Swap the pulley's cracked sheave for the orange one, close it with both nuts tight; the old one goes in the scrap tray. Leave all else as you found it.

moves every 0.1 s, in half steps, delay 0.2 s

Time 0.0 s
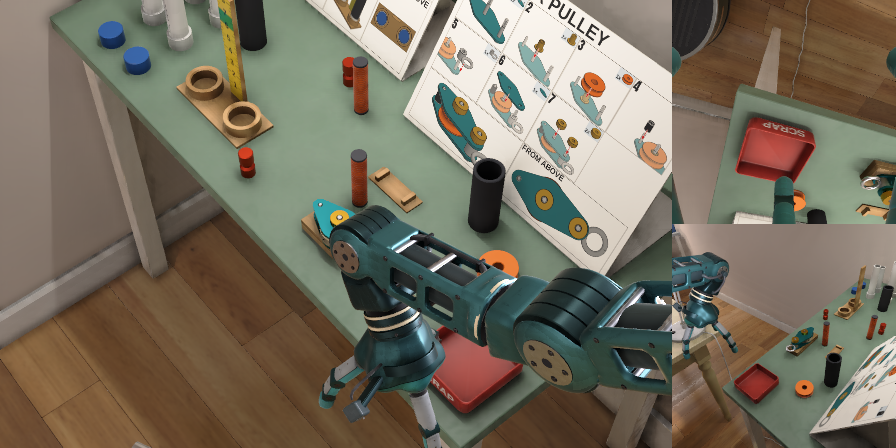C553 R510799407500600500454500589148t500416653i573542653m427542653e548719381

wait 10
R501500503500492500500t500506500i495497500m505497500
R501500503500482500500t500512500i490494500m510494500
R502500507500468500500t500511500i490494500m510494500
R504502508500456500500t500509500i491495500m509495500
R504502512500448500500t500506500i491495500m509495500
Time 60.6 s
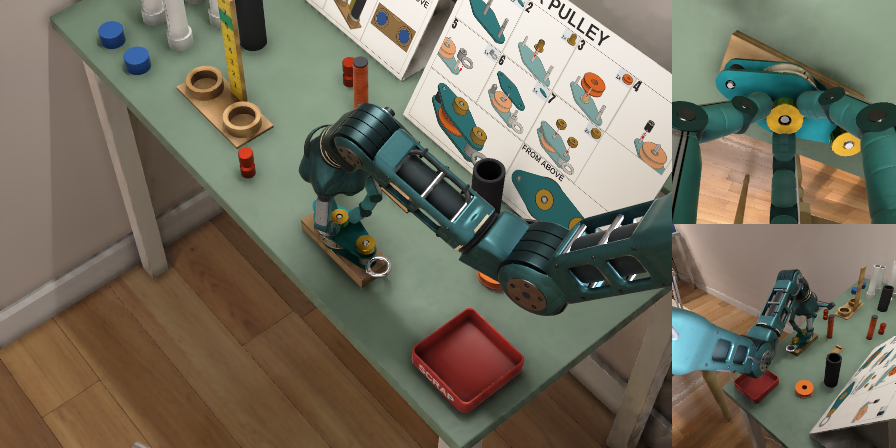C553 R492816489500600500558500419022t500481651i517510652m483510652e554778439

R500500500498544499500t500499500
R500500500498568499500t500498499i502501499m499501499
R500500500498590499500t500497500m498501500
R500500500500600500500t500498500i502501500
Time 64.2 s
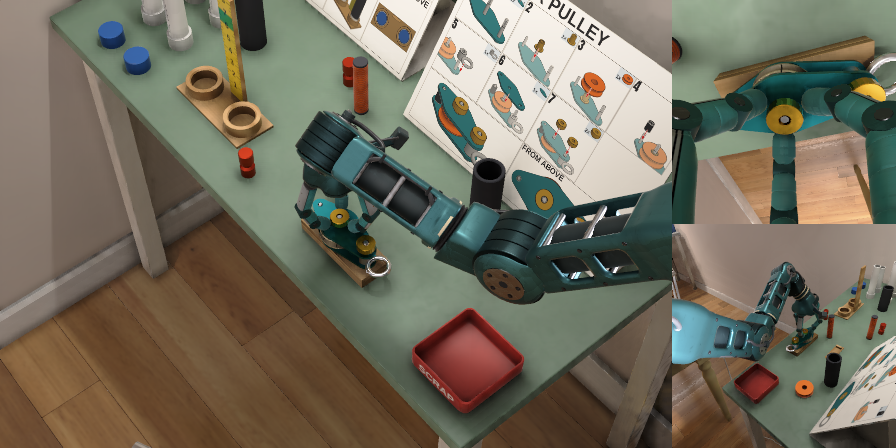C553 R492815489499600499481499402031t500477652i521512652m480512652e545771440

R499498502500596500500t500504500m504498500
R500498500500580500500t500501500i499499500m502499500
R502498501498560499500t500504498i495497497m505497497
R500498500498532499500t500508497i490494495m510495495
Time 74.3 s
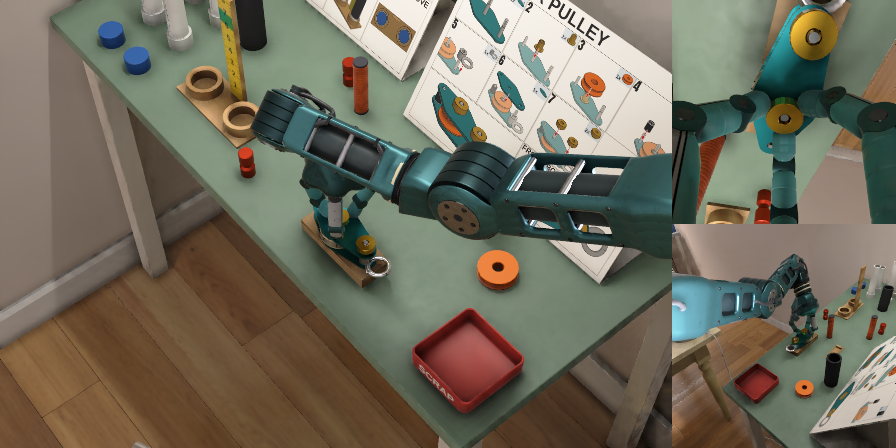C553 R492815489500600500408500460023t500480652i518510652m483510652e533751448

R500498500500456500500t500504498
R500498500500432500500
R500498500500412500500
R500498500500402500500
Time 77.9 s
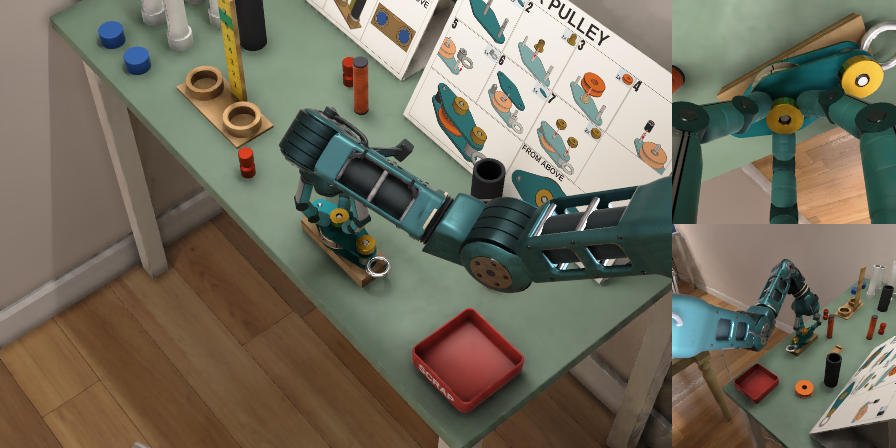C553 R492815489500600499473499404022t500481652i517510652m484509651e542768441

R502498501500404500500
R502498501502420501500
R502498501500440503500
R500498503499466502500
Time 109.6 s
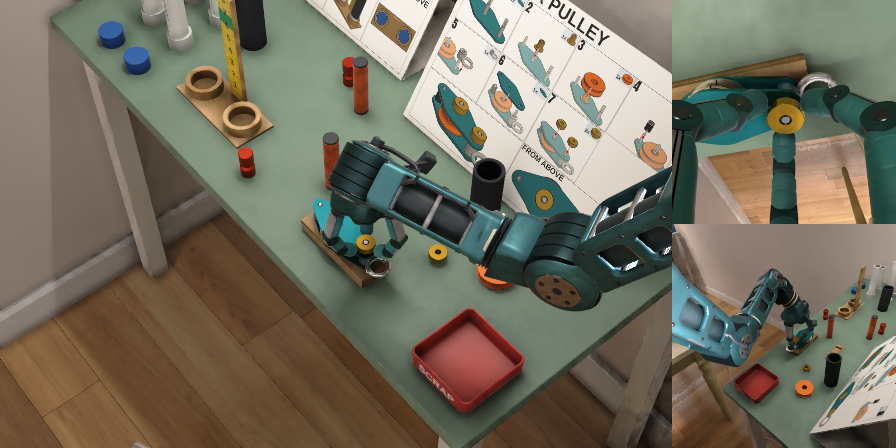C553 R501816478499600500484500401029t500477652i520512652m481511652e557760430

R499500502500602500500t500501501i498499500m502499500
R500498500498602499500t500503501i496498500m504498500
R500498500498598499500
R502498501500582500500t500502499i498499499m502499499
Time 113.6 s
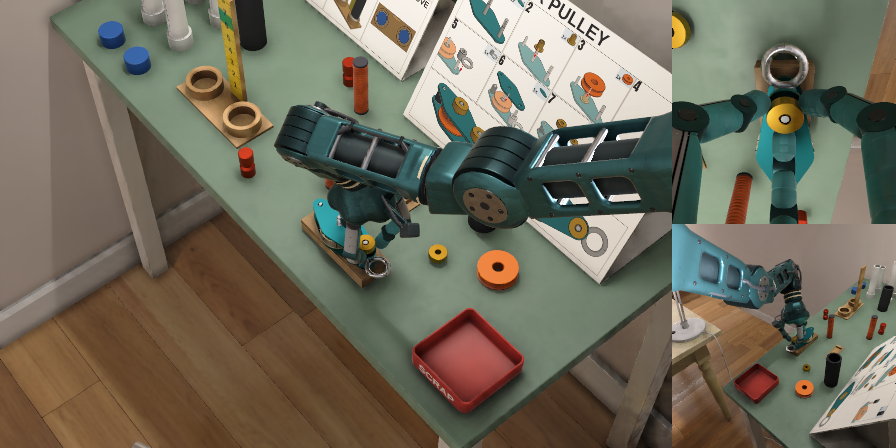C553 R501816478500600500400500490025t500480653i518511653m482510652e538739444

R499498502500456500500i492496496
R499498502500430500500m506497497
R500500500502410501500
R500500500502400501500
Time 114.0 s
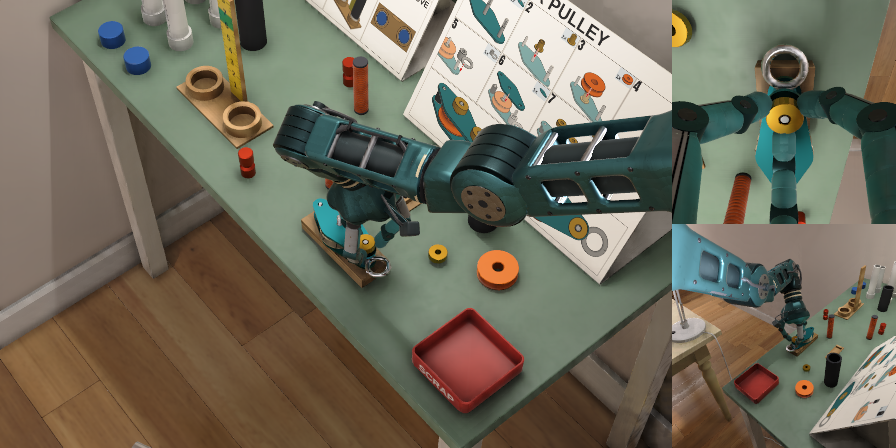C553 R501816478500600500402500480022t500481651i517510652m484509651e539740443

R500500500500398500500t500506498i491495496m507496497
R500500500500398500500t500507497i489494495m509495496
R500500500500398500500t500508496i488493494m510494495
R500500500502398501500
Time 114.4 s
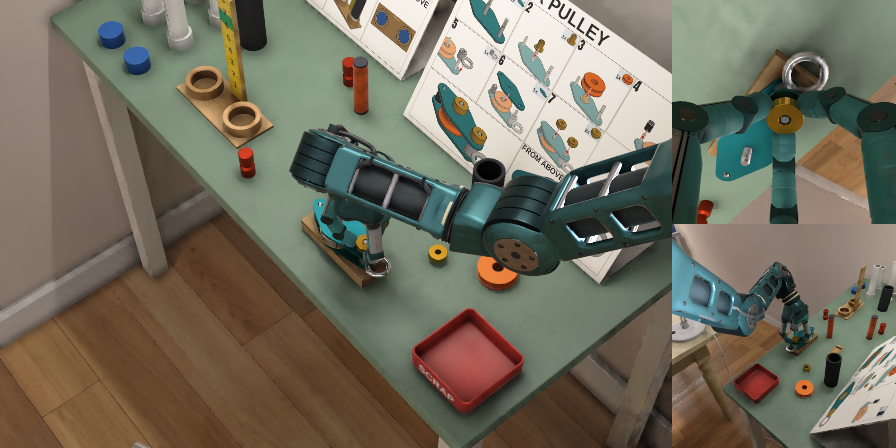C553 R501816478500600499436500423022t500481651i517510652m484509651e548753435

R502498501502398501500
R502498501500398500500
R502500501500402500500t500508497
R502500501500418503500
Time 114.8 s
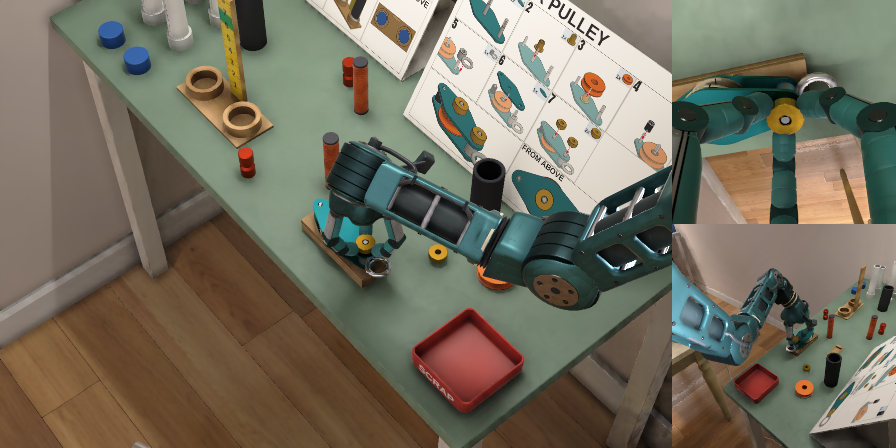C553 R501816478500600500503500400021t500482651i517510652m484509651e560761429

R502498501500440503500
R500498500500466500500
hold
R500500500500498500500t500504498i493496496m506497497
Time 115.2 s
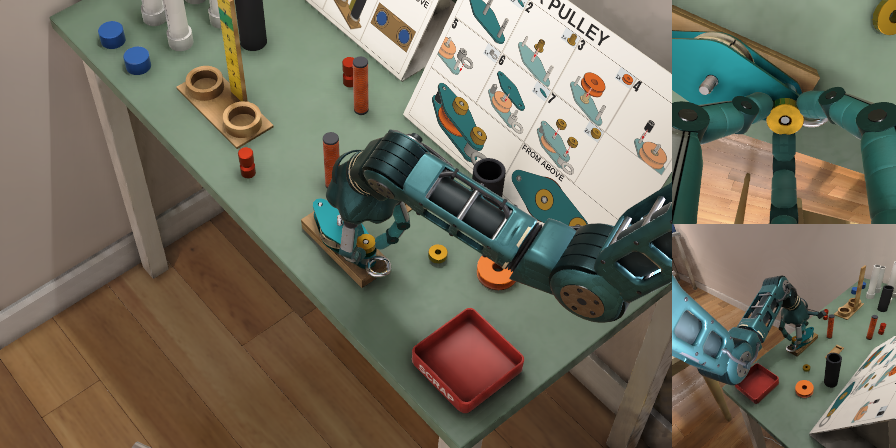C553 R501816478500600500558500418021t500482651i517510652m484509651e567765428

hold
Rt500503499i494497498m505497498
R502500501500502500500t500501499i498499499m502499499
R502500501500508500500t500500499i501500500m499500500
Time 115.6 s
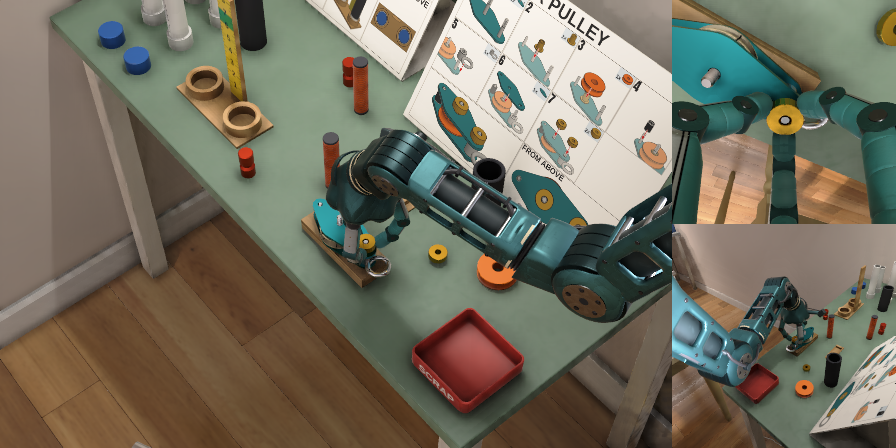C553 R501816478500600500562500422022t500481651i517510651m483510651e567765429

R500500500500524500500t500499500
R500500500498542499500t500498500i501501500m499501500
R500500500498568499500t500498500i502501500m499501499
R500500500500590500500t500498500i502501500
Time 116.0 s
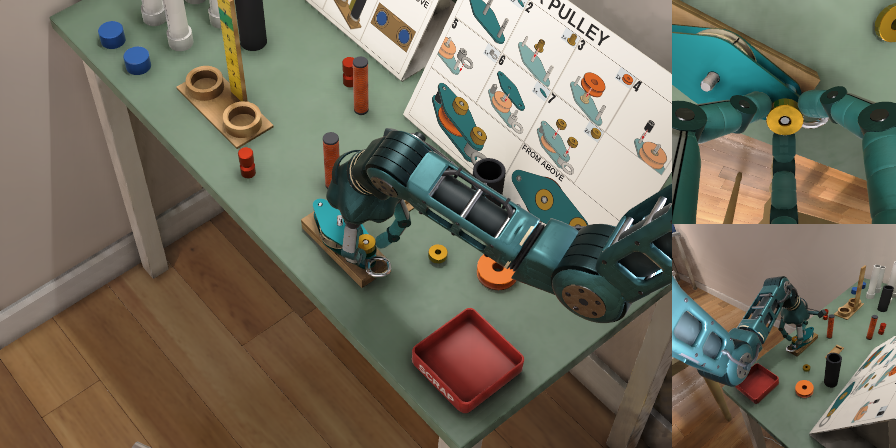C553 R501816478500600500556500417025t500480651i518511652m482511651e567765428

R498500499501600498500
R498500499501602498500t500498501m499501501
R499498502500602500500t500498501i501501501
R499498502500600500500t500498501m498501502
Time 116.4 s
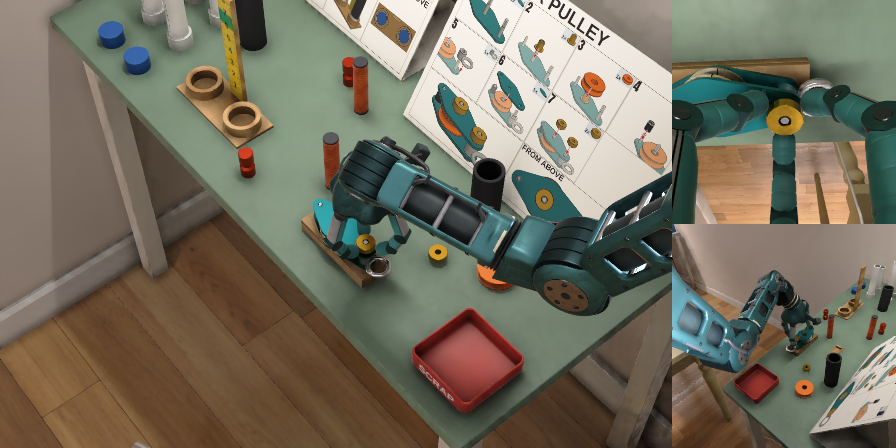C553 R501816478500600499502499400029t500478651i520512652m481511651e560762429

R499498502500600500500t500498500
R500500500500602500500t500502500i498499500m501499501
R500500500498602499500t500505500i495497500m504498500
R499498502498598499500t500504500m505497500
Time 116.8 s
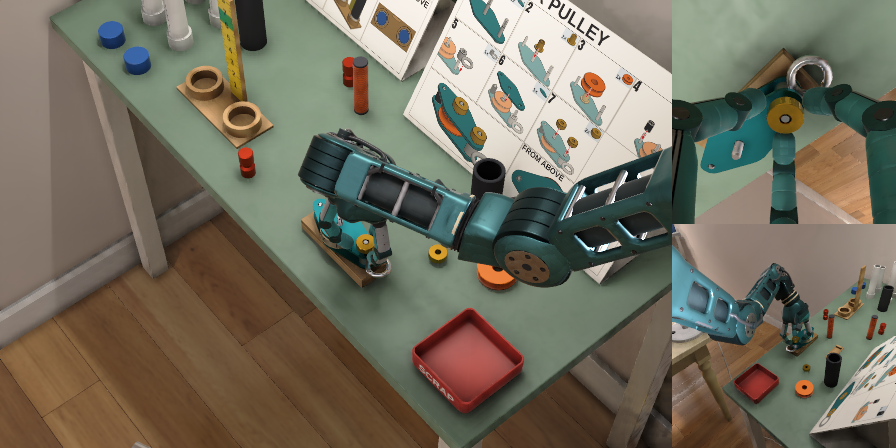C553 R501816478499600500435500424033t500476652i521512653m479512652e549753434

R499498502501582498500t500501500i498499499m503499499
R502498501500560500500t500504498i494497497m506496497
R502498501500530500500t500508496i489494494m510494494
R500500500500504500500t500507497i491495496m508495496
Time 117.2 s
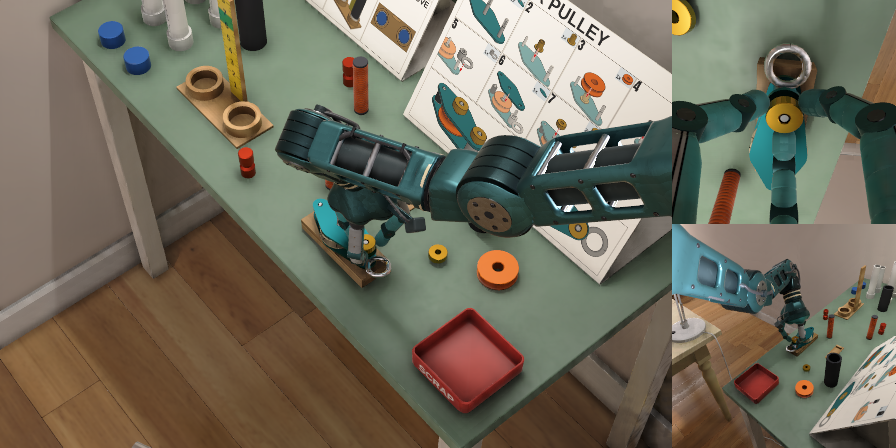C553 R501816478500600500402500481025t500479653i518510653m483510653e539741443

R500500500500478500500
R500498500500456500500
R500498500500430500500
R500500500500410500500
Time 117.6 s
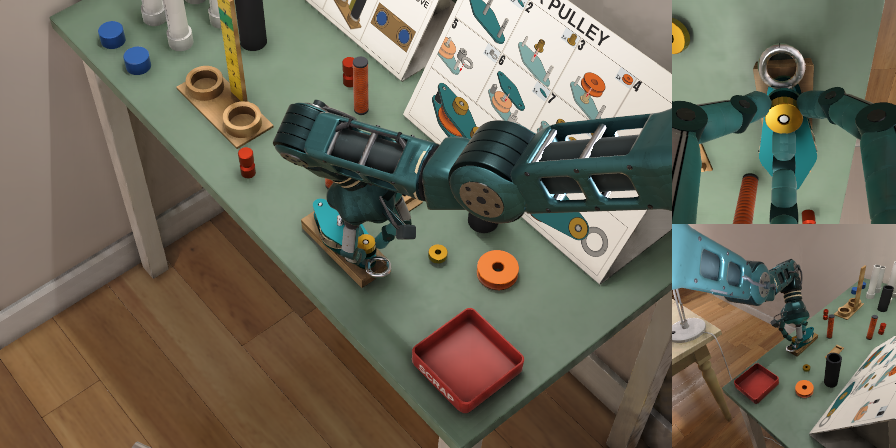C553 R501816478500600500401500488022t500480652i517510652m484509651e538739444

R500500500500400500500
R500498500500398500500t500506497i490494495m508495496
R500500500500398500500t500508497i489493494m510494495
R500500500502398501500t500509496i487493493m511494494
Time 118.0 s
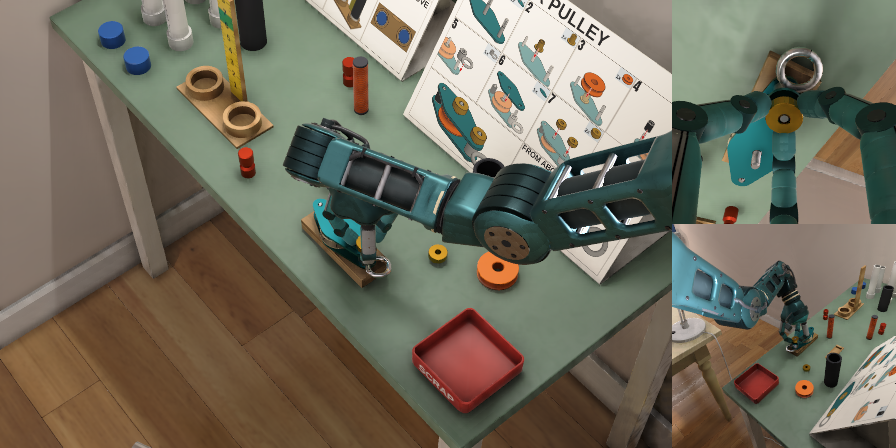C553 R501816478500600500424500436022t500480652i517510652m484509651e546750436

R502500501502398501500
R502498501500398500500
R502498501500398500500i488493494
R502500501502402501500
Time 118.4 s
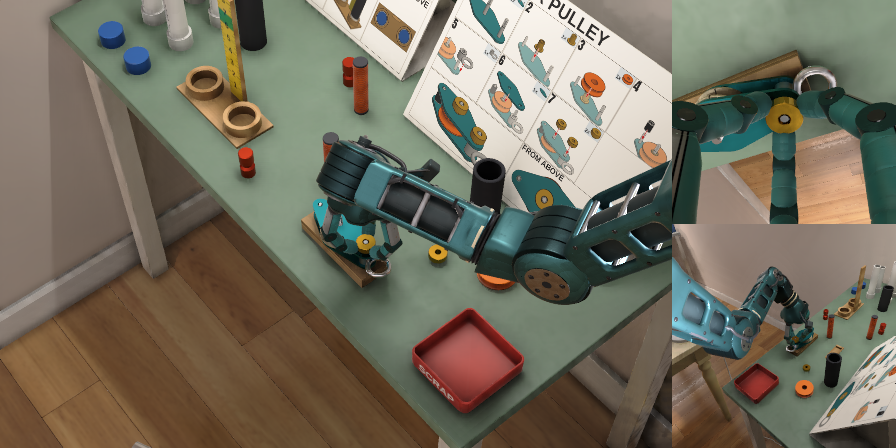C553 R501816478500600500486500401021t500481651i517510652m484509651e557760430

R502500501500420503500
R500500503499440502500t500506497i491495495m508495496
R500500503500468500500t500502499i497498499m503498499
R499500502500494500500t500499500i501500500m499500500
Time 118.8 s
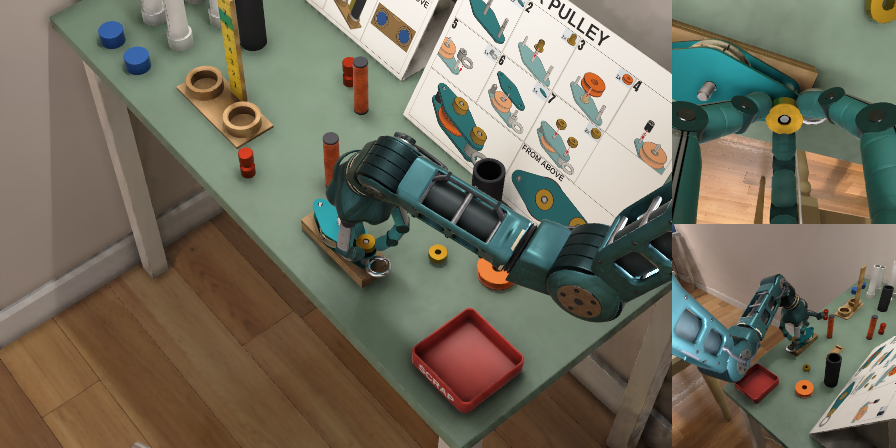C553 R501816478500600500550500414021t500481651i517510652m484509651e566765428

R499500502500522500500t500498500i501501500
R500500500498544499500t500498500i501501500m499501500
R500502500498570499500t500497500i502501499m499501499
R500500500498592499500t500498500i502501500
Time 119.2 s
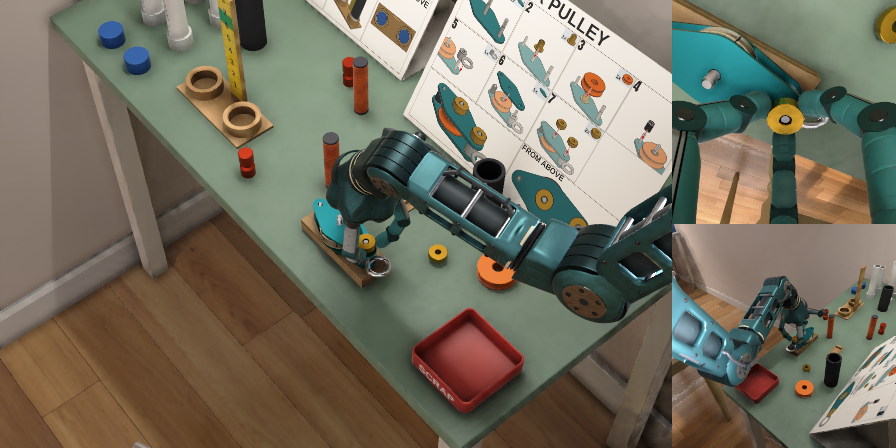C553 R501815478500600501558501418025t500480651i518511652m482510652e567765428

R500500500500602500500
R500500500500602500500
R500500500501602498500m499501500
R498500499501602498500t500499501i501501500m498501501
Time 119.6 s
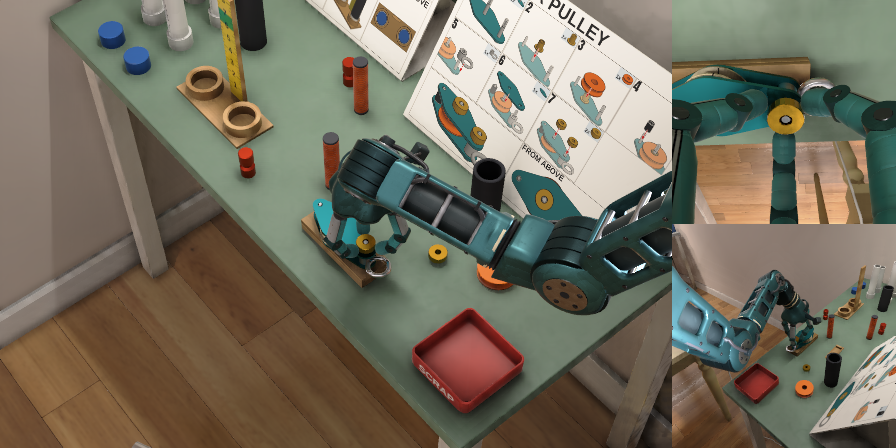C553 R501815478500600499502499400029t500477651i520512652m481511651e560762429

R498500499500602500500t500498501
R500500500498602499500t500500501i498499500m500500501
R500498503498602499500t500504501i497498501m503498501
R499498502500598500500
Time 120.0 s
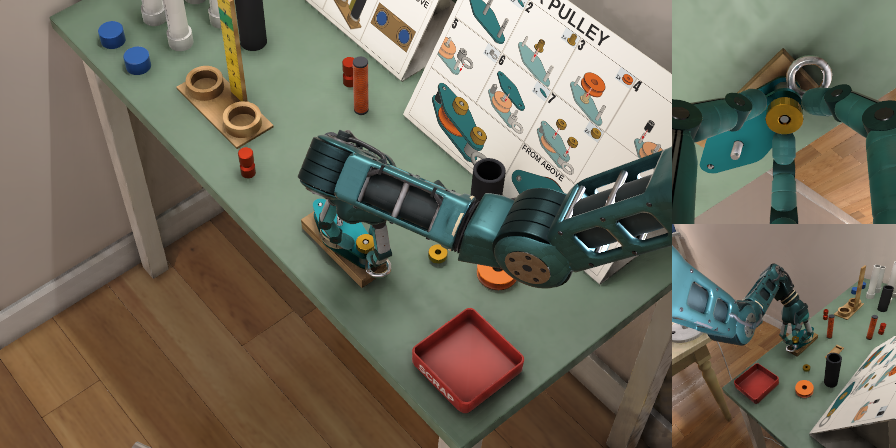C553 R501816478499600500436500423031t500476652i521512652m480512652e549753434

R502498501500582500500t500504500i497498500m504498500
R502498501498560499500t500504498i495497498m504498498
R500498500498530499500t500507496i490494495m508495495
R499498502500506500500t500506497i491495495m507496496
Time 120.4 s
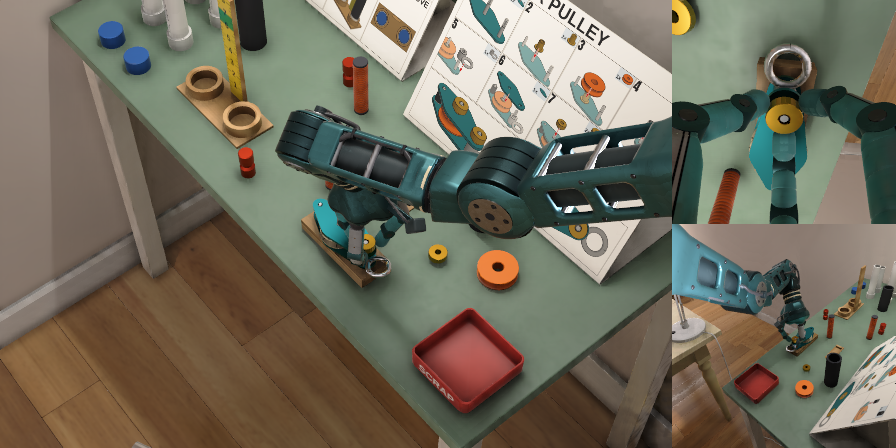C553 R501816478500600500402500480025t500479653i518511653m482510653e539741442

R499498502500478500500i491495495m507496496
R500498500500456500500t500506497m507496496
R500498500502430501500i491495495m508496496
R498498499500410503500t500507497
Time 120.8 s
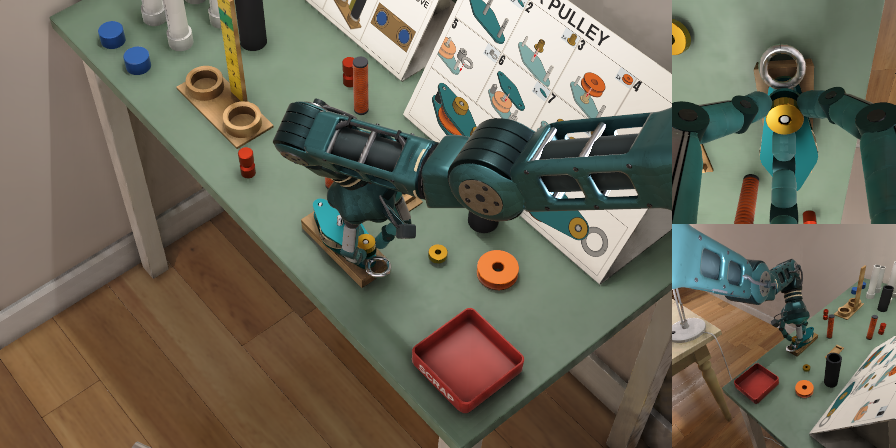C553 R501816478500600500401500488022t500481652i517510652m484509651e538739444

R498500499500400500500i490494495
R500500500500398500500t500508497i489494495m509495496
R502500501500398500500t500509496i488493494m511494495
R502498501502398501500i487493494
